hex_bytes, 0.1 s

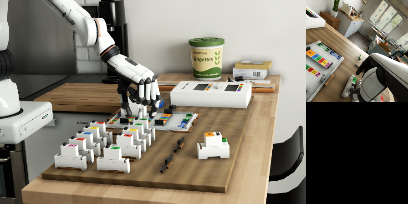R -57 436 1557, 0 100 0, 97 0 -26, 33, tips 21 28 177, 21 105 178, 9 62 105, -14 57 94, -31 56 84. Base. Camera 544, -1 25 97, 100 4 0

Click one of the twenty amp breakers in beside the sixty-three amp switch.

7F7802866800800800C1F800800800800800800800800800800800800800800800800800800
